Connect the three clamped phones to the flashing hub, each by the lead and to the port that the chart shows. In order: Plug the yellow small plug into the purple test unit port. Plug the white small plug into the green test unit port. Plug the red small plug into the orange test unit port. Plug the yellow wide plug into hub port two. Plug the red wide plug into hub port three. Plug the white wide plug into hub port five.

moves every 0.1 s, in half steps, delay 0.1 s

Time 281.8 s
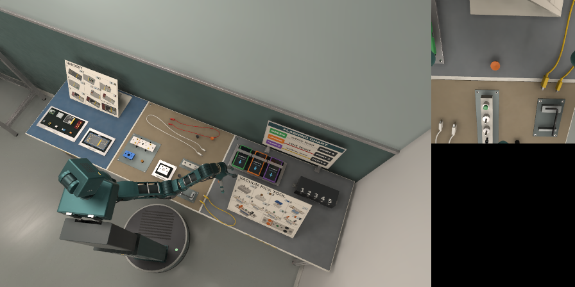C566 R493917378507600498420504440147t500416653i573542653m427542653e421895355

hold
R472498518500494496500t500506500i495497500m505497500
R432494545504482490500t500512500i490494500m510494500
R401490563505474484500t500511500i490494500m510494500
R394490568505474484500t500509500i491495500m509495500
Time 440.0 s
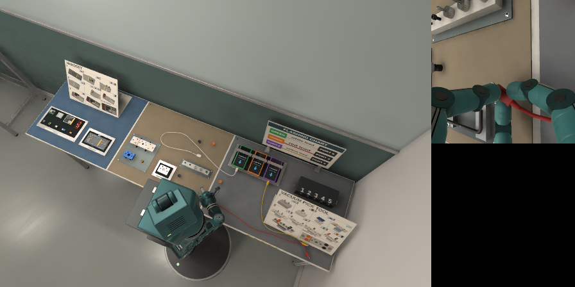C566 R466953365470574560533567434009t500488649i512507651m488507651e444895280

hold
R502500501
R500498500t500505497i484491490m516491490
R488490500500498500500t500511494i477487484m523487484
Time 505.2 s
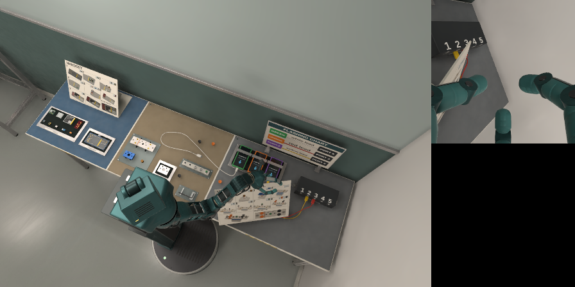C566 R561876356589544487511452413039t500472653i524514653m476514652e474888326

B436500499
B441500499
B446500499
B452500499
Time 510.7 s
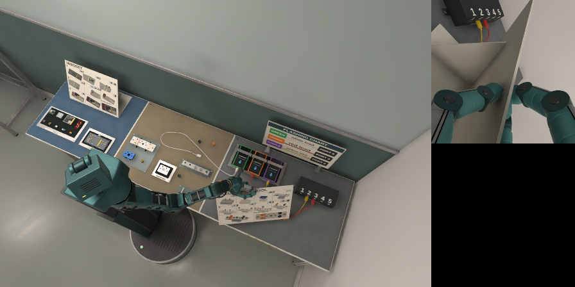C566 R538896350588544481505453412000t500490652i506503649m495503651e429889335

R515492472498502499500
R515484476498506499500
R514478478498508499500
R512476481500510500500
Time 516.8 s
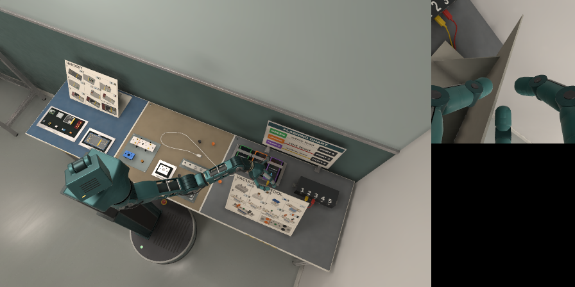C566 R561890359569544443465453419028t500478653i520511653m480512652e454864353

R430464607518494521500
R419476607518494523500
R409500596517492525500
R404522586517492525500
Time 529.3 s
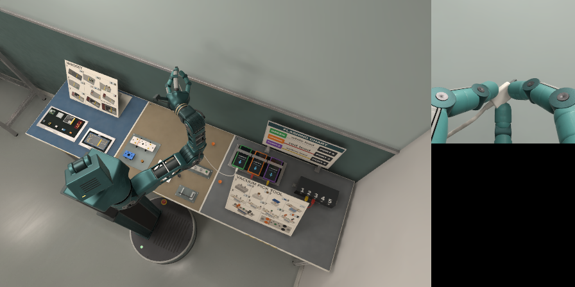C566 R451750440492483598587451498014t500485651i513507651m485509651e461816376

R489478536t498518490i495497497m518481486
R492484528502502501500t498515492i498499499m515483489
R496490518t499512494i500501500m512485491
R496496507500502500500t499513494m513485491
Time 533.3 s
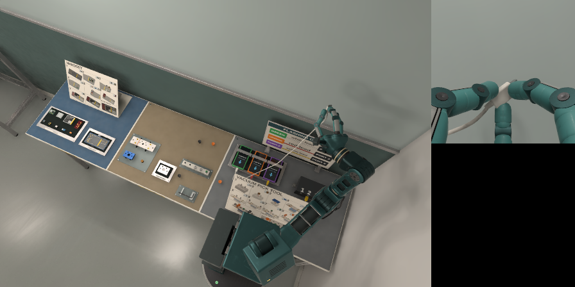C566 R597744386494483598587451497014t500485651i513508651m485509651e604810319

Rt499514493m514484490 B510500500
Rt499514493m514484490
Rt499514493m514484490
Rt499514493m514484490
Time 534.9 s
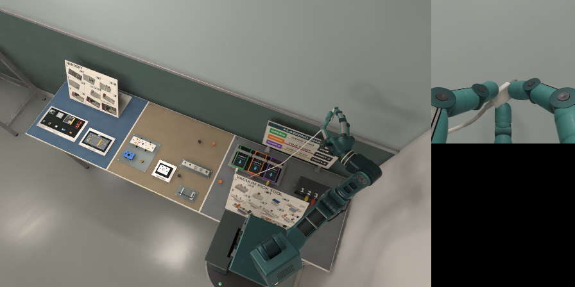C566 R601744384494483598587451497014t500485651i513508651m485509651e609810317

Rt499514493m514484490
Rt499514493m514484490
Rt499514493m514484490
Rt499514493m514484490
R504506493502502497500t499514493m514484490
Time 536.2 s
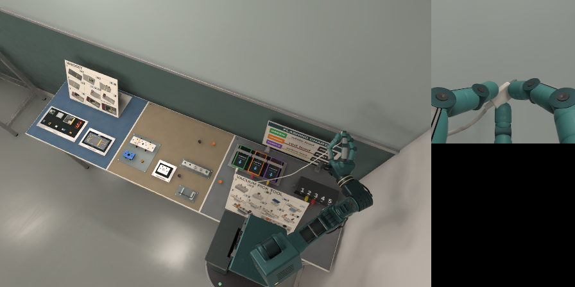C566 R613764367513469594572438470014t500485651i513507651m485509651e614836304

R545600429501524494500t498518490i493497497m519481485
R540606436498520499500t498517490m518481486
R535612440496516507500t498517491i494497497m517481487
R532616445494512513500t498517491i494497497m517481487
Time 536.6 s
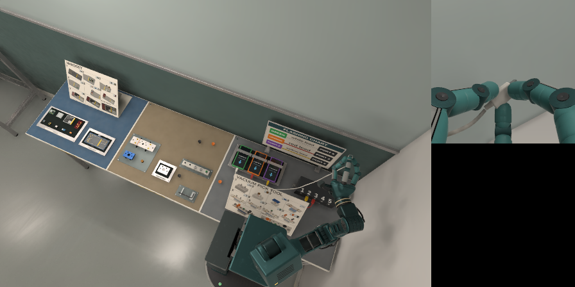C566 R623785351529466590561435456014t500486651i513507651m485509651e611859289

R528618451493508519500t498517490i494497497m517481486
R524620454492504524500t498517490i495497497m517481486
R520620453495502527500t498517490m517481486
R515620450498504529500t499511494i500501500m511485492
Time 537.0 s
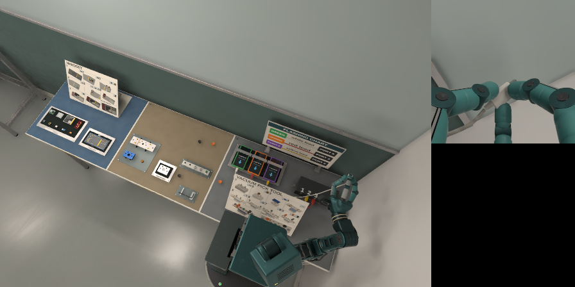C566 R630811340538474589566441454014t500486651i513507651m485509651e598878275

R510620447500504533500t499511494m511486492
R503620443502504534500t499515492i498499499m515483489
R496618439506506536500t499514493i499500500m514484490
R490614437508510536500t499514493m515484489
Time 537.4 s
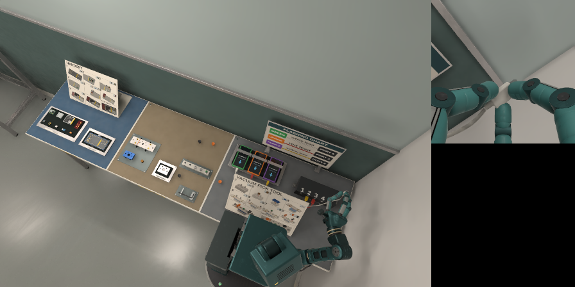C566 R632837328546484588577458452014t500485651i513507651m485509651e579891265

R485612437507514535500t499516491i496498498m517482487
R484614438498518529500t499518490i494497497m519481485
R487616442488524523500t498519489i493497496m519480484
R488618448475526517500t498518490m518481486
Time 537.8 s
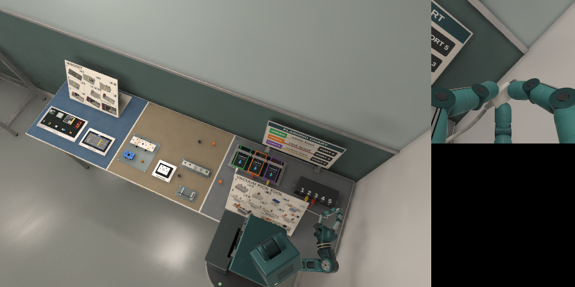C566 R630862314557493582580480443014t500485651i513507651m485509651e556898261

R489618450461526513500t498517491i494497497m517481487
R491618454450522511500t498517491i494497497m517481487
R493620458443516512500t498517491i494497497m517481487
R500622462442512513500t498517491i495498498m517481487
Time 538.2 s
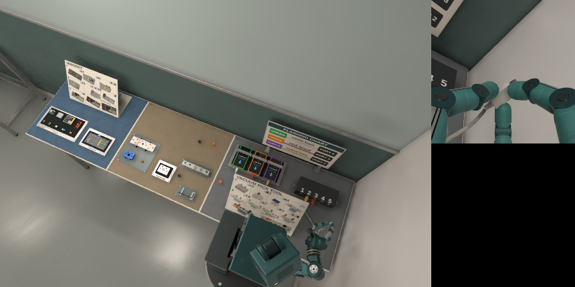C566 R628888303570519569571472435014t500486651i513507650m485509651e540899262

R508622465447508517500t498517491m517481487
R521624473458504518500t498517491m517481487
R537622483471504517500t498517491m516480487
R546618505480500516500t498517491i495498498m516480487
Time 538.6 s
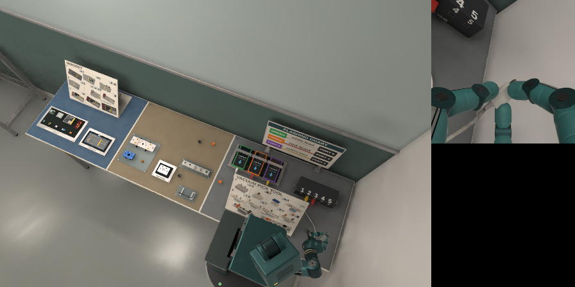C566 R629915295570549552571457445014t500486651i513507651m485509651e539899262

R550608536485490517500t498517491i496498498m516480487
R546594569486478515500t498517491m516480487
R538574594487468513500t498517491m516480487
R530558611486460515500t498517491m516480487
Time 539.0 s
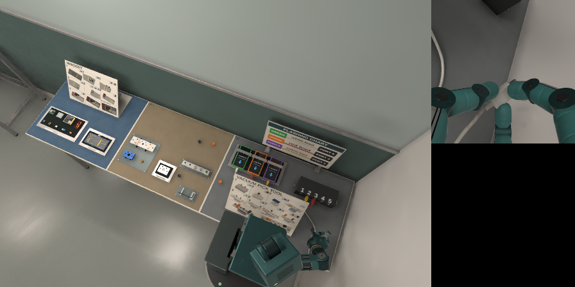C566 R639939302560562549579458456014t500486651i512507651m485509651e552898262

R527550616485460517500t498517491m516480487
R522540604488464516500t498517491m516480487
R518524573493476512500t498517491m516480487
R513510543497486505500t498517491m516480487
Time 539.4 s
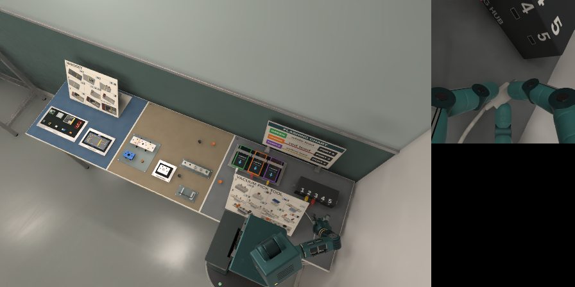C566 R644951325538573556592464484014t500486651i512507651m485509651e576892271

R508504524499492502500t498517491m516480487
R506502513t498515492i497499498m514482488
R505502508t499511494i500501500m511486492
Rt499512494i500501500m511485492
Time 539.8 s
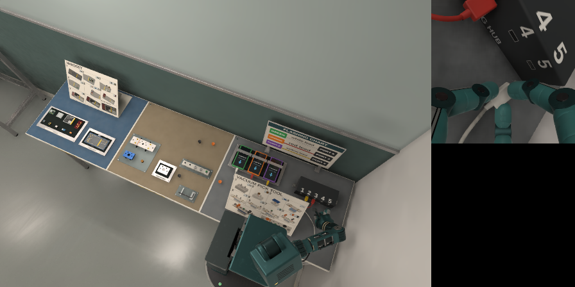C566 R647953332532575558594466491014t500486651i512507651m485509651e584887276

R502500504t499513493i500501500m514484490
R500500500499498502500t499513493m514484490
Rt499513493m514484490
R498500499500500500500t499513493m514484490
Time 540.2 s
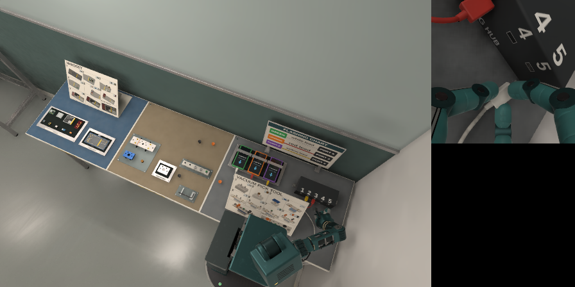C566 R647953333532575558594467491014t500485651i513507651m485509651e585886277

R501500503t499513493m514484490
R506500513500494500500t499513493m514484490
R510498522502490501500t499513493m514484490
R511498521502490501500t499513493m514484490
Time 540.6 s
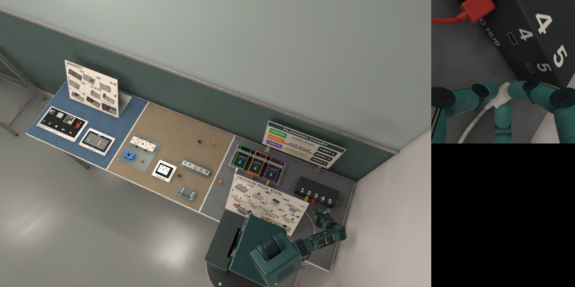C566 R647953334531575558594467493014t500485651i513507651m485509651e587885277

R508500514499494502500t499513493m514484490
R505500508499496502500t499513493m514484490
R502498504t499513493m514484490
R501498503t499513493m514484490
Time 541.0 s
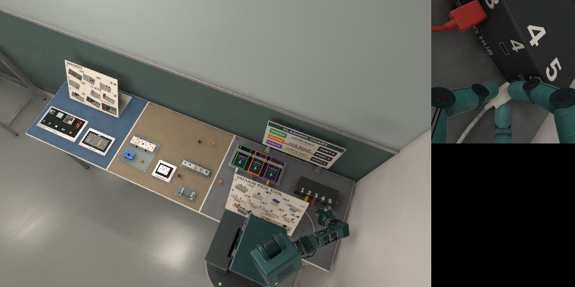C566 R649953337527575560595468498014t500485651i513507651m485509651e592881280

Rt499513493m514484490
R500500500t499513493m514484490
Rt499513493m514484490
R501500498501500498500t499513493m514484490
R500502500505500496500t499513493m514484490
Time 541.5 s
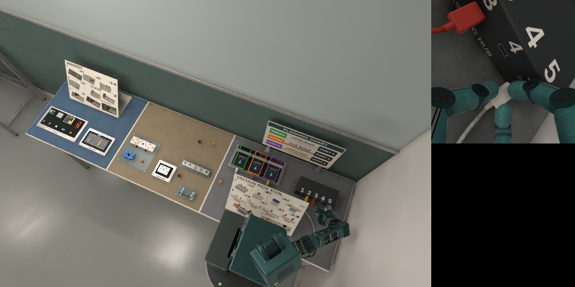C566 R649953338527575560595468498014t500485651i513507651m485509651e593881281

R500502500510500495500t499513493m514484490
R502500501510500495500t499513493m514484490
R503500502508500495500t499513493m514484490
R502500504t499513493m514484490
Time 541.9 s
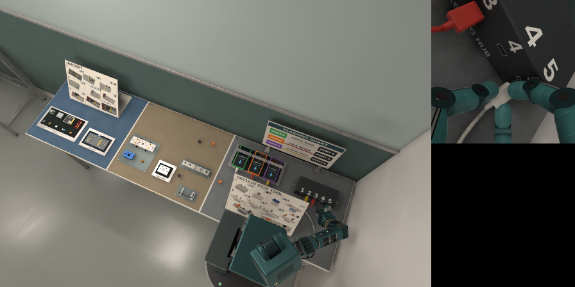C566 R649953338529571564594465496014t500485651i513507651m485509651e591882279

R501500506t499513493m514484490
Rt499513493m514484490
R501498506503500499500t499513493i500501500m514484489
R502496504506500499500t499515492i497499499m516483488
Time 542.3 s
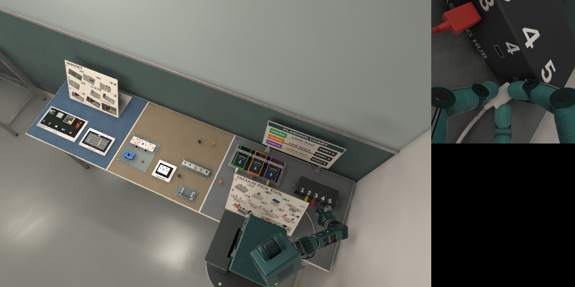C566 R650953338530570565593464496014t500485651i513507650m485509651e592882279

R502494504508500495500t499517491i495498498m518481486
R502492504510500495500t499517490i488493492m519482486
R501490503510500495500t499517490m518482486
R502488504510500495500t499517491m517482487
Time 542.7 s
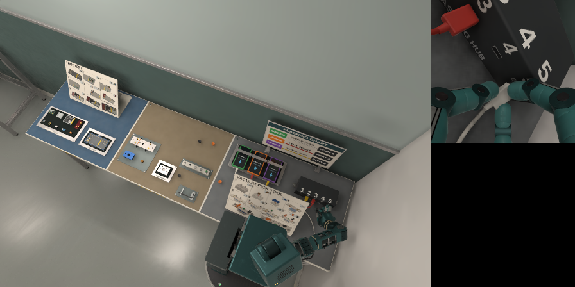C566 R650952339531566569593463494014t500486651i512507650m485509651e590883278

R502488504510500495500t499516492m516482488
Rt499516492m517482488
Rt499517491m517482487
Rt499517491m518482487
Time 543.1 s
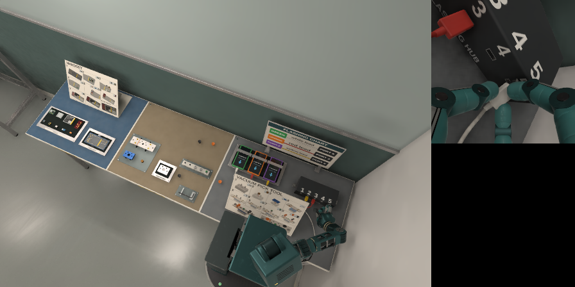C566 R650951339533561572592461492014t500486651i512507650m485509651e589884277

Rt499517491m518482487
Rt498517491m518482487
R499498497t498517491m517482487
R496500491503500499500t498517491m517482487
R492508483503500499500t498516491m517482487
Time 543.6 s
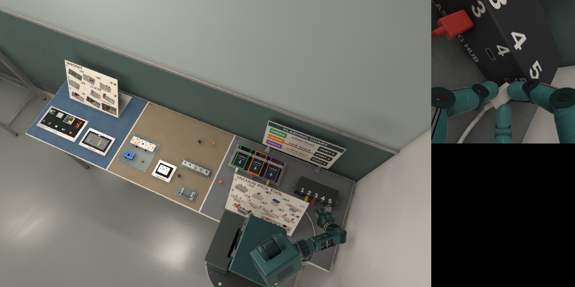C566 R650950338533560573591460491014t500486651i512507650m485509651e588885276

R489516479503500499500t498516491m517482487
R492524483503500499500t498517491m517482487
R496528491t498517491i488493492m517482487
R499524497t498516491m517482487
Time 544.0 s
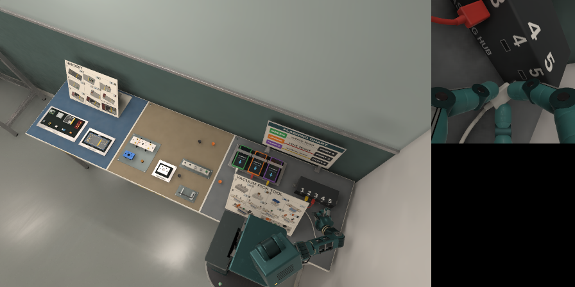C566 R648954335533559574591460491014t500486651i512507650m485509651e587886274

R500518500t498516492m517482488
R500514500t498516491m517482487
R500508500t498517491m517482487
Rt498516492m517482488
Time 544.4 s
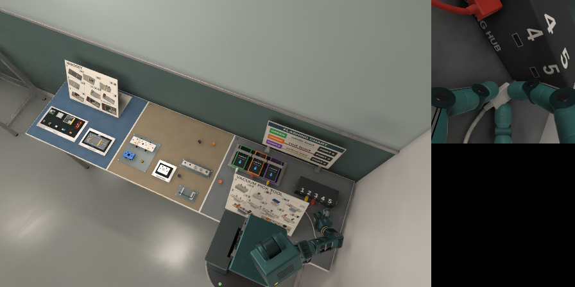C566 R648958335533558574591460491014t500486651i512507650m485509651e590884275

Rt498515492m516482488
Rt498515492m516483488
Rt498516492m517482488
Rt498513493i489494493m513484490
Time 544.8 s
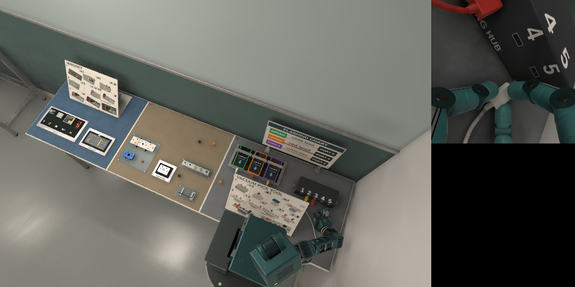C566 R648958335533558574591460491014t500485651i512507650m485509651e590884275

Rt499510495i493496495m510486493
Rt499508496i495497496m508489495
R498504499501500498500t499507497i496498497m506491496
R498504499504500498500t499506498i497499498m505492497
